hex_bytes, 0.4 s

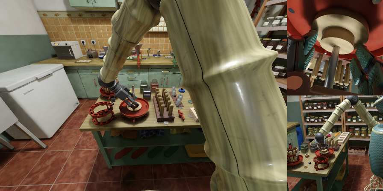R -63 397 526, 63 77 13, -21 1 98, 73. Base. Head -9 33. Camera 488, 0 54 84, 100 0 0

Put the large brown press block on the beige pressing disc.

7B17FF7A38008008005A7800800800800800
